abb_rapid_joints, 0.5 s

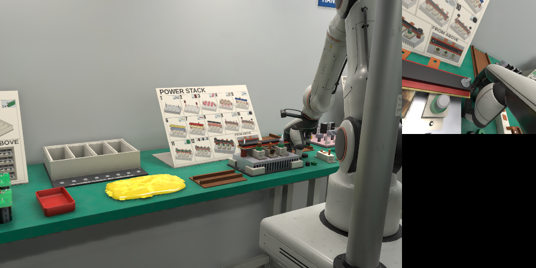R joints 34 20 118 50 9 -63, 579 -292 0, 1 0 -100, 92 -39 1, 1, tips 25 50 155, 26 82 157, 9 63 96, -14 59 85, -30 57 77. Torso joints 428. Base. Camera -399 670 398, 85 -48 -22, -49 -87 2
MoveAbsJ [33.8,20.0,117.8,50.3,9.4,-63.1], vmax, fine, tool0;
g_MoveTo 0.9;
Set_thumb [24.6,50.0,154.7];
Set_index [25.6,81.7,156.5];
Set_middle [9.4,62.6,95.8];
Set_ring [-14.3,59.2,85.1];
Set_little [-30.3,57.5,77.1];
Set_torso [427.8];
Set_base [0.0,0.0,0.0];

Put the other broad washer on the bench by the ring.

MoveAbsJ [33.7,20.0,117.9,51.0,9.3,-63.7], vmax, fine, tool0;
g_MoveTo 6.1;
Set_thumb [25.0,45.7,154.8];
Set_index [25.6,85.8,156.7];
Set_middle [9.4,61.7,99.9];
Set_ring [-14.3,57.2,89.1];
Set_little [-30.3,55.5,80.1];
Set_base [-0.1,0.2,0.0];
